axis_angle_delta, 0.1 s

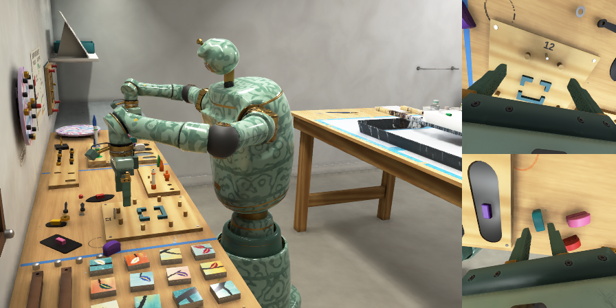R 370 -596 61, 0 -1 -100, 30 -95 1, 31. L 567 281 89, 1 0 -100, 0 -100 0, 110. Base. Camera 753 1453 557, -39 -88 -28, -92 40 3

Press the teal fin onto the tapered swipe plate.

right position: 0.2 0.1 -2.6; rotation: -0.10 -0.65 -0.75 0.7
left position: 0.0 0.0 0.0
base: 0.0 0.0 0.0
